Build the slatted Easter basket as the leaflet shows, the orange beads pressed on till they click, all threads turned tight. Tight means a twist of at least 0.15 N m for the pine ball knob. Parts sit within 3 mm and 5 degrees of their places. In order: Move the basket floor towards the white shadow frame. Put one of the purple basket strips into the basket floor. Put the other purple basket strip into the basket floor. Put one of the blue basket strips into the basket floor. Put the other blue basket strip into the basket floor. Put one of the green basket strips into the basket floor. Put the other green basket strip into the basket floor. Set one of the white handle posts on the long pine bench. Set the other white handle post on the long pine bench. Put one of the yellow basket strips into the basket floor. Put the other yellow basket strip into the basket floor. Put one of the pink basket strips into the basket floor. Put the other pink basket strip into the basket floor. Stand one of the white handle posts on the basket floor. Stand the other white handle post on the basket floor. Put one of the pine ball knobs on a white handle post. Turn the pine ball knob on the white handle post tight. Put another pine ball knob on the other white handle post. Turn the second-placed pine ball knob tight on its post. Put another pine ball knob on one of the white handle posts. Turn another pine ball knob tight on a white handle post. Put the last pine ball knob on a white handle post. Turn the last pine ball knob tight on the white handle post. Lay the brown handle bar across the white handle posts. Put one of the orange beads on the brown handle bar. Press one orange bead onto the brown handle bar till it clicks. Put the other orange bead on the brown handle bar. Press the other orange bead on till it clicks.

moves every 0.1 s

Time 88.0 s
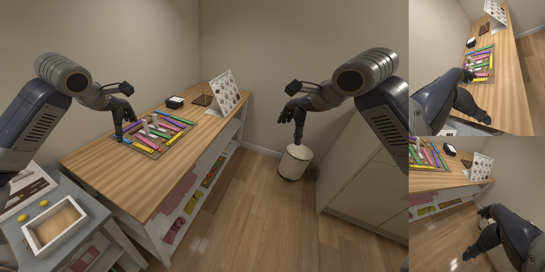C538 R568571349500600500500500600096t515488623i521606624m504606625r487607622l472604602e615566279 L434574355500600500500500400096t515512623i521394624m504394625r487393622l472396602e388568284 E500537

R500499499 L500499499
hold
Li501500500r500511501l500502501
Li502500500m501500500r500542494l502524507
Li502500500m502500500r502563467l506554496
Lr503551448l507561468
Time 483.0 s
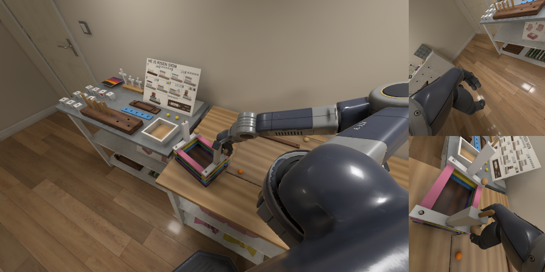C547 R524632352518598494449515585022t514530624i524565626m506567626r490540558l479539553e596547310 L365600243500600500570500428032t515477624i523430625m507430625r490460566l478461559e400605173 E466546

R502499502500550500500
R502499502500553499500t501510498i498493498r500502499l500501499e472517534
R502499501500554499500
R502499501500554499500e470517528
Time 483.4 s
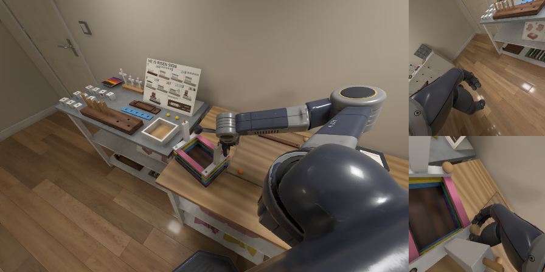C547 R524632352507598483532514594022t516529624i524564625m506566625r490542556l478541551e586556323 L365600243500600500570500428032t515477624i523430625m507430625r490460566l478461559e400605173 E466546

R503499500500554499500
R504499499499553499500e474506519 Le499499500
R504500499499553499500e475485516
R503499499499553499500e476477513
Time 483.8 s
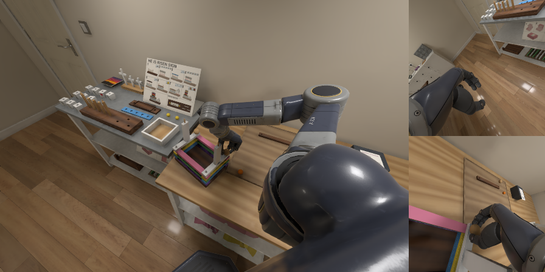C547 R524632352492598482590515541022t515528625i524564625m506566625r490542556l478541551e575557331 L365600243500600500570500428032t515477624i523430625m507430625r490460566l478461559e400605173 E466546

R503499498500552499500e483481508
R502499498500535500500e490490504
R501499499500513500500
R501499499
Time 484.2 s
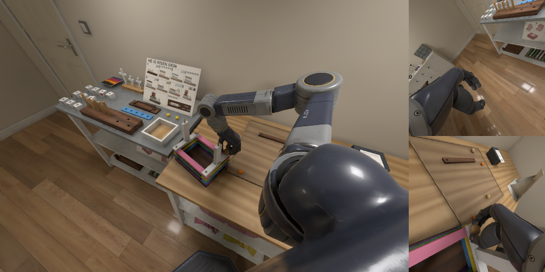C547 R524632353485598488599514491022t515528625i524564625m506566625r490542556l478541551e571551333 L365600243500600500570500428032t515477624i523430625m507430625r490460566l478461559e400605173 E466546

hold
Rt501511497i499496499m500495498l500501500
Rt500504499i500498499m500498499
Rt500499500i500501500m500501500l500499500
Rt500498500i500502500m500502500l500499500
R501499499500498500500t500497500i500503500m500503500
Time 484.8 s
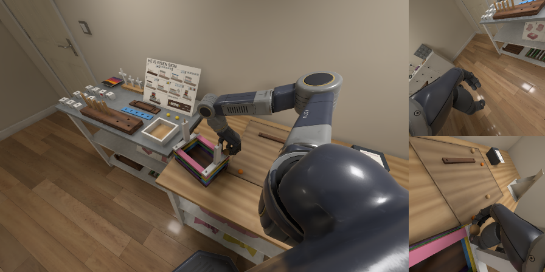C547 R524632353485598488599514492026t515526625i524566625m506568625r490542556l478541551e571551334 L365600243500600500570500428032t515477624i523430625m507430625r490460566l478461559e400605173 E466546

R500499499500481500500i500503500m500503500
R499500500500461500500t500498500m500501500e501488498
R498500500500451500500r500499501l501500501
R499499499501448500500r500497503l501498503
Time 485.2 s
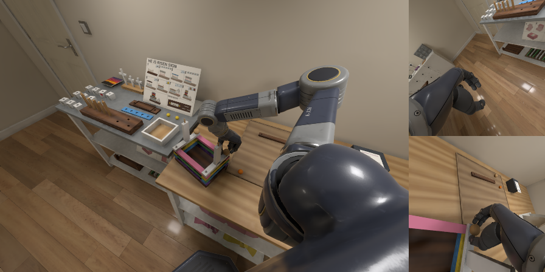C547 R524632353494598481587514548030t515524625i524568625m506569625r490542557l478541552e571548333 L365600243500600500570500428032t515477624i523430625m507430625r490460566l478461559e400605173 E466546

R499499498501447501500r500498506l501499505e520497487
R499500497500447501500
R500500498500447500500r500500503l500500502
R500499498501447500500r500500502l500500502e526486475
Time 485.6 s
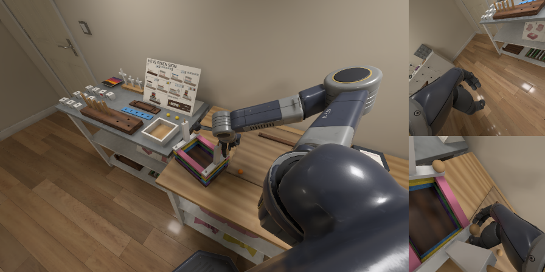C547 R524632352510598483524514596030t515524625i524569625m506569625r490540562l478540556e581545325 L365600243500600500570500428032t515477624i523430625m507430625r490460566l478461559e400605173 E466546

R499499497500448501500r500500502e531494470
R500500497500449501500r500500502
R501499498500454501500r500500502l500500502
R501499498500460501500r500500502e518497476
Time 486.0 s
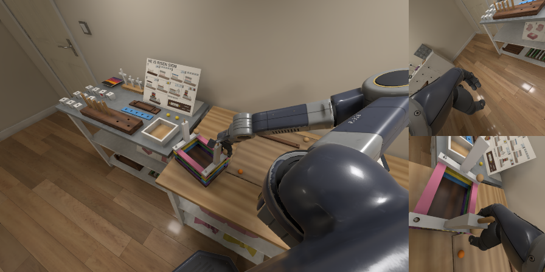C546 R524632352519598493454515587031t515524625i524569625m506570626r490540565l478539558e593541313 L365600243500600500570500428032t515477624i523430625m507430625r490460566l478461559e400605173 E466546

R500500498500464501500e516502480
R501500499499467501500m501499500l501500501e510499486
R502499499498471502500e506500490
R502499500497473502500
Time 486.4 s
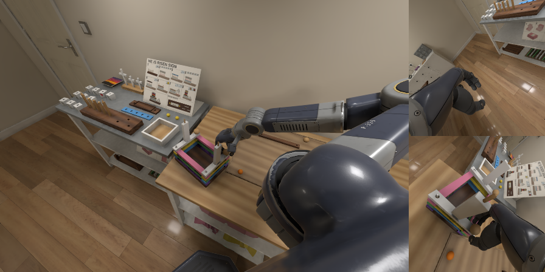C546 R524632352518598500419515556030t515524625i524569625m507570626r490540566l479539560e598541306 L365600243500600500570500428032t515477624i523430625m507430625r490460566l478461559e400605173 E466546

R501500500496472502500e509524495
R501500500494469502500e512550496
R502500500491466502500m499500500e504556504
R501499500490467503500
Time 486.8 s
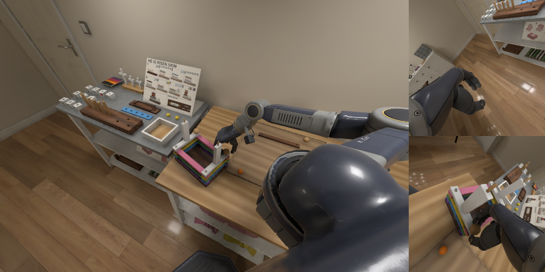C546 R524632352515599497402515511030t515524625i524569625m506569626r490540566l479539560e601557306 L365599243500600500570500428032t515477624i523430625m507430625r490460566l478461559e399604174 E466546

R500499500493479502500
hold
R500499498500499500500
R501499498
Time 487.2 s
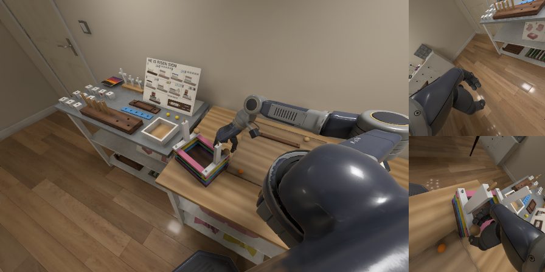C547 R524631352514599495401514498030t515524625i524569625m506569626r490540566l479539560e599562308 L365599243500600500570500428032t515477624i523430625m507430625r490460566l478461559e399604173 E466546

hold
Rt500505500i500496500m500495500
R500501499t500506500i500495500m500494500
Rt500506500i500495500m500494500
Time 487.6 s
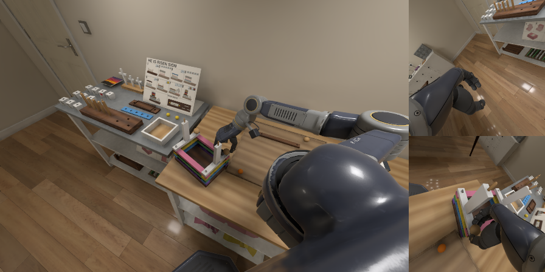C547 R524632352514599495401514498024t515527625i524565626m506566626r490540566l479539560e599562308 L365599243500600500570500428032t515477624i523430625m507430625r490460566l478461559e399604173 E466546

R500500498t500501500i500495500m500500499
R500500499500501499500t500505499i500499500m500497499
Rt501510497i499497499m500495498r500500498l500500498
R501500499501502500500t501512497m500494498r500500497
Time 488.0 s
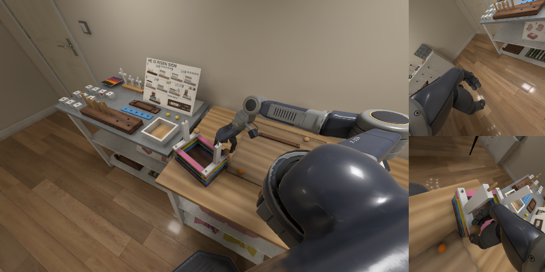C546 R524632352515599495401515499022t515528625i524564626m506566626r490540565l479539559e599562309 L365599243500600500570500428032t515477624i523430625m507430625r490460566l478461559e399604173 E466546

R500500498505514499500t501509497l500500497e506489491
R500500498509526498500t501509498r500500497e506474488
R501500498510531498500r500500497l501500498e503462490
R500499498508531498500t501510498i499497499r500500497l501501498e496456498
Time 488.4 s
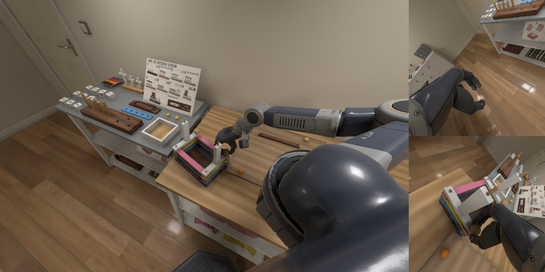C546 R524632352517599500409516538022t515529624i524565626m506567626r490540561l479540556e601552305 L365600243500600500570500428032t515477624i523430625m507430625r490460566l478461559e400605174 E466546

R500499499505530498500i499495499m500493498r500500497l501501498
R500500499503530499500t501511497i499494498m500492497l500500498
R500500499503530499500r500501497l500500498
R501499500502535499500t502511497l500500498
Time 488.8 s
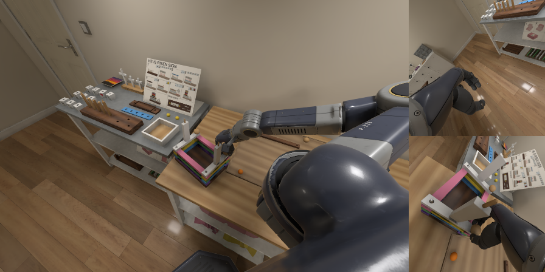C547 R524633351519598497435515575021t514529624i524564625m506567626r491540558l479540553e598544307 L365600243500600500570500428032t515477624i523430625m507430625r490460566l478461559e400605173 E466546

R501499501501541499500m500491497l500501498
R502499501501547499500r499501499e485521525
R502499501500552500500
R502499501500556500500e471518534
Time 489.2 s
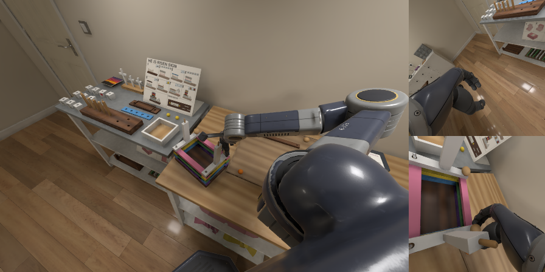C547 R523632352511598485502515599022t516530624i524565625m507567626r490541557l479541552e593553316 L365600243500600500570500428032t515477624i523430625m507430625r490460566l478461559e400605173 E466546

R503499501500558499500r500502499l500501499
R503500501500557499500t500506498i499496499m499493497e467521529
R503500500499557499500e472517523
R504500499499557499500e471496520 Le500501500
